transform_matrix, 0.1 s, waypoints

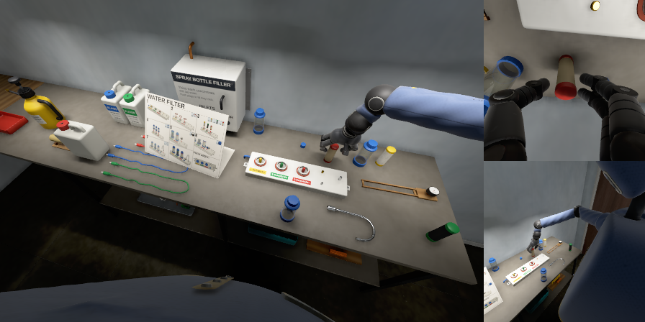R 853 -216 97, 36 1 -93, -2 100 0, 53, tips 0 -39 177, 15 37 178, -15 37 178. Base. Camera 130 14 828, 58 17 -80, 28 -96 -1
matrix: -0.933 -0.021 0.358 0.853 -0.019 1.000 0.009 -0.216 -0.358 0.002 -0.934 0.097; gripper: 0.053; thumb: 0.000 -0.039 0.177; index: 0.015 0.037 0.178; middle: -0.015 0.037 0.178
base: 0.000 0.000 0.000

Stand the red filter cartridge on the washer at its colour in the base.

matrix: -0.934 -0.024 0.357 0.853 -0.023 1.000 0.007 -0.216 -0.357 -0.002 -0.934 0.097; gripper: 0.034; thumb: 0.000 -0.027 0.177; index: 0.015 0.025 0.178; middle: -0.015 0.025 0.178
